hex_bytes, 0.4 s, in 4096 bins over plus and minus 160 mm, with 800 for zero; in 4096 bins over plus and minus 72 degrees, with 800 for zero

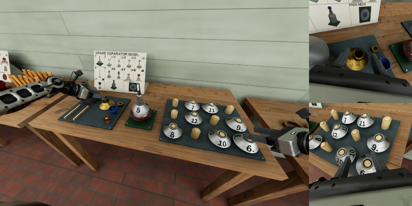R 393 354 245, -29 64 71, 92 0 38, 57. L -328 353 511, 50 65 57, 76 -1 -65, 60. Camera 445, 0 63 78, 100 0 0

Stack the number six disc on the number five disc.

79D8A77AC8008008007A4800800800800800800757
